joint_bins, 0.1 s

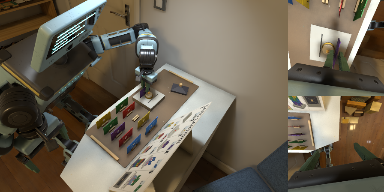R joints 164 62 -88 109 -61 115 -126, 422 -329 232, 0 0 -100, 0 -100 0, 110. L joints 140 46 -89 110 102 -96 -39, 495 208 71, -1 0 -100, -97 24 1, 17. Torso joints 230. Base. Camera 782 -450 757, -28 64 -72, 90 43 3

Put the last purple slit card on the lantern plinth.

128 128 128 128 128 128 128 255 130 127 130 127 130 125 128 40 128 128 128 128
